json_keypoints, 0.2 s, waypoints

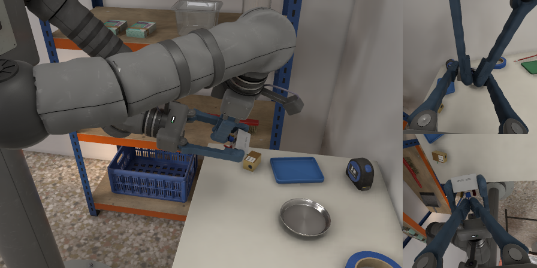R 582 39 218, -29 31 -91, 3 -94 -33, 0. L 618 51 195, 98 9 -17, 3 -94 -33, 49. Camera 696 -534 614, -21 80 -56, 97 26 0
{"right": {"points": [617.0, 2.2, 327.1, 582.1, 48.6, 221.6, 582.7, 29.4, 214.9]}, "left": {"points": [500.7, 39.5, 215.6, 619.6, 18.4, 184.0, 617.3, 83.2, 206.3]}}

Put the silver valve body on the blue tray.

{"right": {"points": [624.3, 4.0, 323.3, 589.8, 50.1, 217.6, 590.4, 30.9, 210.9]}, "left": {"points": [500.7, 39.3, 215.9, 619.4, 23.0, 185.8, 617.3, 78.4, 205.0]}}
